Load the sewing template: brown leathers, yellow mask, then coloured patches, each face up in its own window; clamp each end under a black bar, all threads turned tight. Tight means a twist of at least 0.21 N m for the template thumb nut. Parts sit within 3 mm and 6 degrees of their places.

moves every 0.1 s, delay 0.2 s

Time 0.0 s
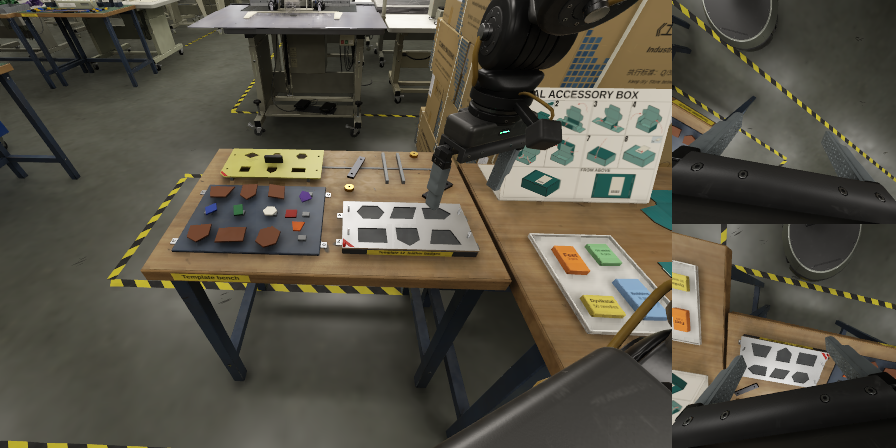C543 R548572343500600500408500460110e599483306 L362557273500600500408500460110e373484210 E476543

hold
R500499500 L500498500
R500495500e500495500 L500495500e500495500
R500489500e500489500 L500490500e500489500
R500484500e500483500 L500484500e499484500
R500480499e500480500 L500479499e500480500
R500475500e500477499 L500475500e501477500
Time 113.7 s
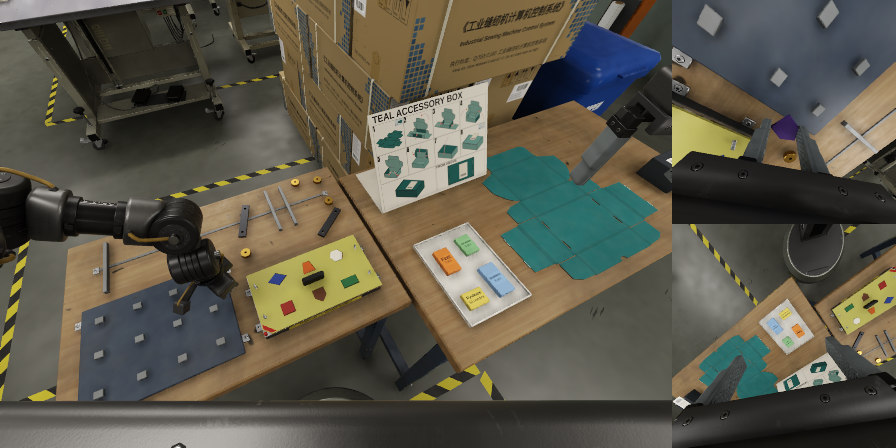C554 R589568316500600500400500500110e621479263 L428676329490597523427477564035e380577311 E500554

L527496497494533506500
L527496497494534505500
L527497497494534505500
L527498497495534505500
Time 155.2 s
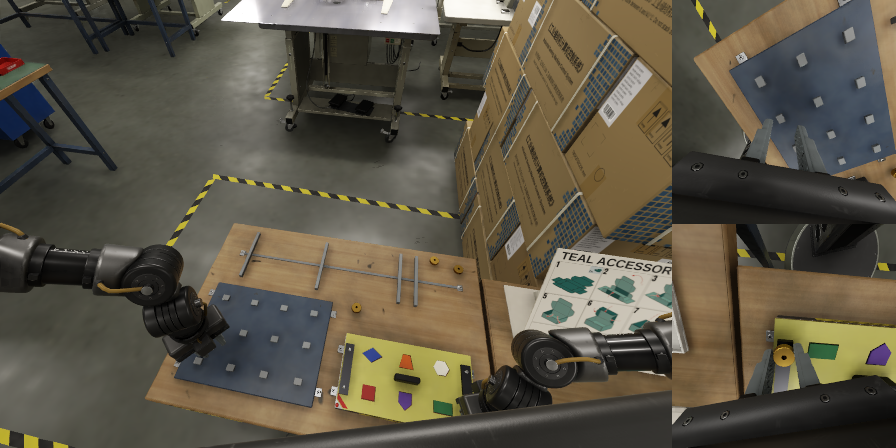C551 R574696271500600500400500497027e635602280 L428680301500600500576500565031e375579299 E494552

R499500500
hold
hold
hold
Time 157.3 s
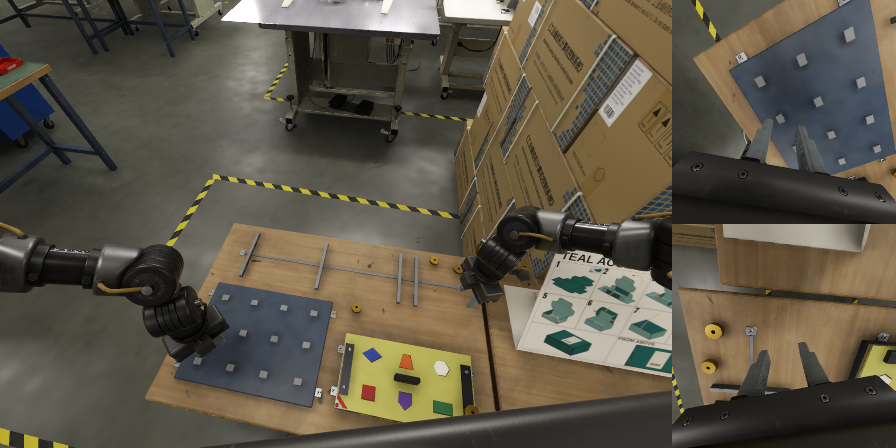C551 R589692341500600499523500403040e624586307 L428680301500600500576500565031e375579299 E494552

R510508547501456499500
R506512529501470499500
R503515511501486499500
R502513500500496500500
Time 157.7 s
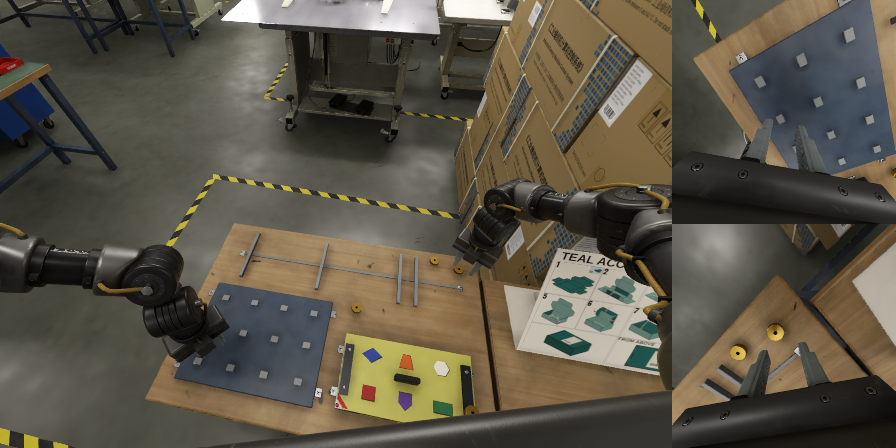C551 R594694364500600499580500440040e609585319 L428680301500600500576500565031e375579299 E494552

R501506498501499500500
R500501499
hold
hold
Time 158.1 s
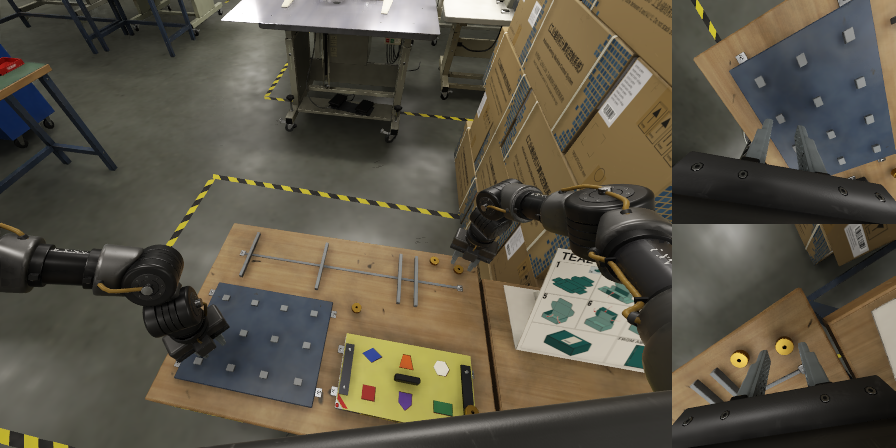C551 R595698367500600500587500451040e603588321 L428680301500600500576500565031e375579299 E494552

R500508499
R500515498
R500519498
R500516500
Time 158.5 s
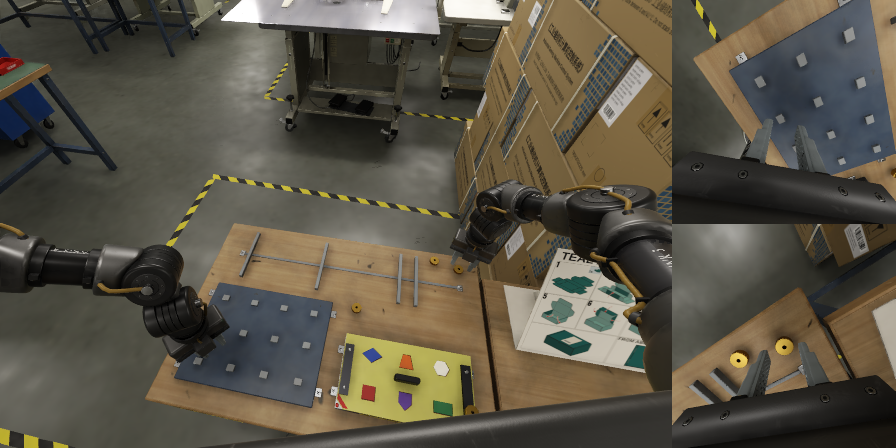C551 R595699367500600500587500450040e603589321 L428680301500600500576500565031e375579299 E494552

R500510500
hold
R500500500
R500500499500500500478
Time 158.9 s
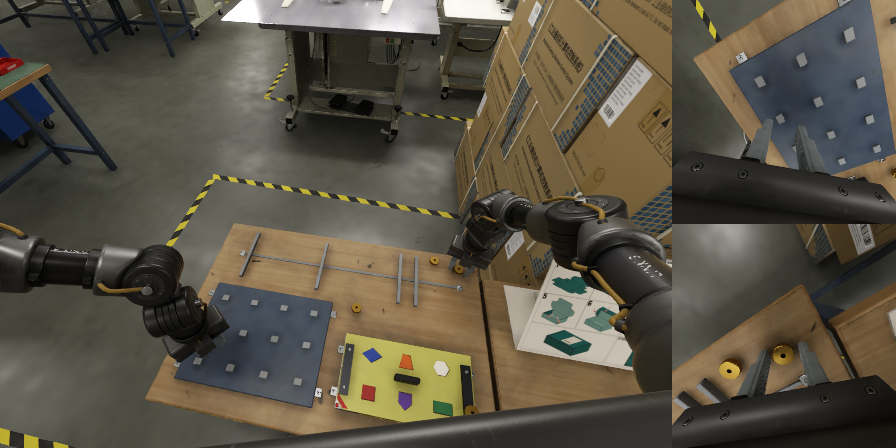C551 R595706367500600500587500450040e597594321 L428680301500600500576500565031e375579299 E494552

hold
hold
hold
hold
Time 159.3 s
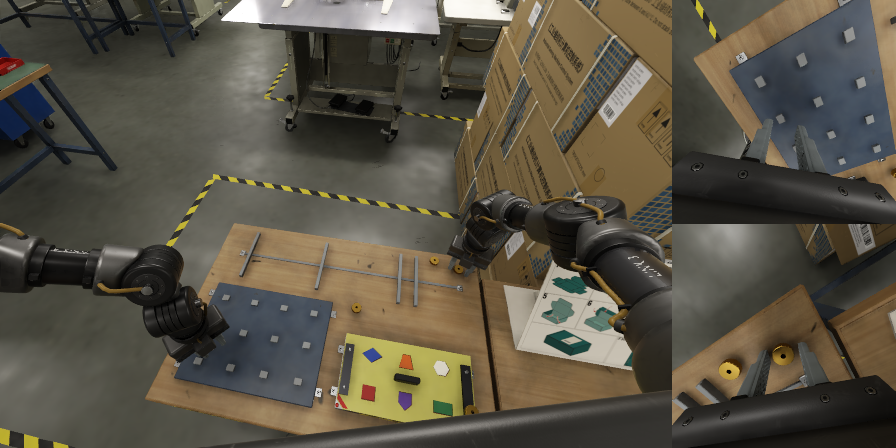C551 R595706367500600500587500450034e597594321 L428680301500600500576500565031e375579299 E494552

hold
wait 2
R500491500500499500500
R500484498500494500500
R497482486500480500500
